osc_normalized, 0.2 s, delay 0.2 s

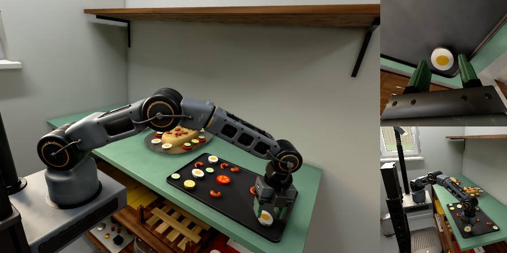R 354 -528 48, -1 0 -100, 58 -82 -1, 53. Base. Camera -196 -584 495, 78 51 -38, 57 -82 8

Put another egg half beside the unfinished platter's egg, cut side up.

[0.000, -0.002, -0.053, -0.002, 0.007, -0.006, -0.06, 0.000, 0.000, 0.000]
